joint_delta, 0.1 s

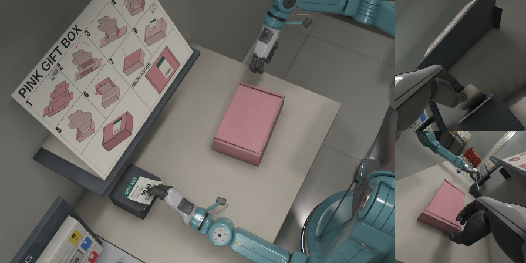R joints 71 36 -49 89 88 -81 -39, 542 -142 153, 0 1 -100, 16 99 1, 30, tips 15 24 125, 21 69 126, 4 70 125. L joints 16 22 4 92 -36 2 58, 638 368 116, 88 1 -47, -47 -1 -88, 0, tips 15 -42 123, 19 -51 125, 5 -52 125. Torso joints 240. Base. Camera 219 701 1377, 28 -39 -88, -87 -49 -7

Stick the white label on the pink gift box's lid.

R500500500500500500500501t500500500i500501500m500500500 L518540468521521454517500t504478490i500517492m500507496 B500500500
